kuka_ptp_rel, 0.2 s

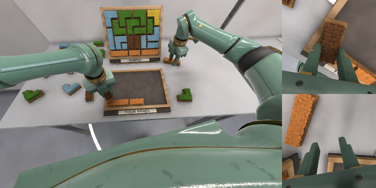R joints 75 47 -66 85 -146 116 77, 549 -314 61, 0 0 -100, -99 -13 0, 36. L joints 92 30 -92 117 116 -107 134, 405 91 77, -1 1 -100, 23 -97 -1, 29. Torso joints 288. Base. Head -14 61. Camera 150 -15 477, 47 -11 -88, -24 -97 0

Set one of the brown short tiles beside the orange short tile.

R: PTP_REL {A1 1.45, A2 -1.05, A3 -0.15, A4 -8.75, A5 0.77, A6 -1.86, A7 10.78}
L: PTP_REL {A1 -0.20, A2 -9.54, A3 0.43, A4 -5.48, A5 0.23, A6 -1.03, A7 -3.44}
L: GRIP(0.0)
SET_torso({t1 -1.1})
